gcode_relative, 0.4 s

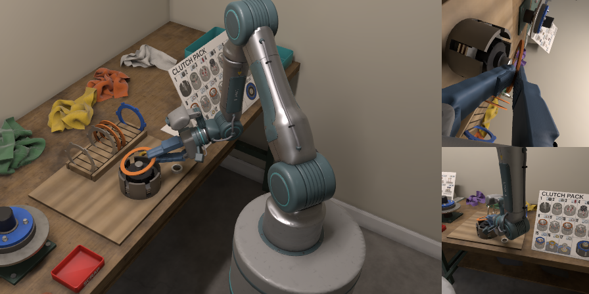R 492 101 128, 43 85 -30, 14 26 96, 3. Base. Camera -407 745 1108, 52 -55 -65, -69 -72 5

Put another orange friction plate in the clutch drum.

G91 G1 X-1.7 Y0.0 Z-9.2 A0.0 B0.0 C0.0 S0.0
